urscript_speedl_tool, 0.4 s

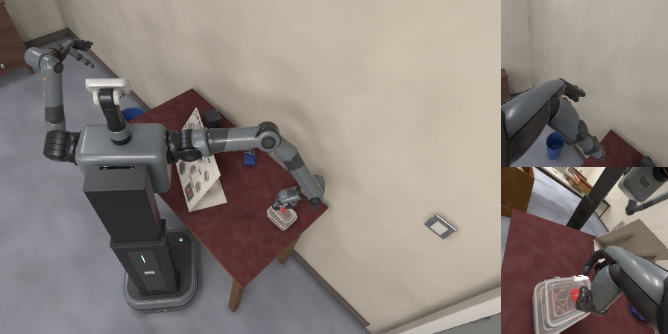R 279 1360 739, -8 100 1, -100 -8 -3, 11, tips 17 27 108, 26 65 109, 6 44 75, -13 40 66. L -603 969 1230, 72 62 32, 29 16 -94, 96, tips 17 13 122, 29 -106 123, 6 -107 125, -18 -107 121. Base. Camera 1476, 8 81 58, 100 -10 0

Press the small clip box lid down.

speedl(in_tool([-0.048, 0.008, -0.018, 0.18, 0.04, -0.02]), a=5) # right
rq_move(202) # right
set_thumb([0.000, -0.020, 0.000]) # right
set_index([0.001, 0.020, 0.000]) # right
set_middle([0.000, 0.000, 0.000]) # right
set_ring([0.000, 0.000, 0.000]) # right
speedl(in_tool([0.000, 0.000, 0.000, 0.00, 0.00, 0.00]), a=5) # left
rq_move(0) # left
set_thumb([0.000, 0.000, 0.000]) # left
set_index([0.000, 0.000, 0.000]) # left
set_middle([0.000, 0.000, 0.000]) # left
set_ring([0.000, 0.000, 0.000]) # left
set_base([0.000, 0.000, 0.000])
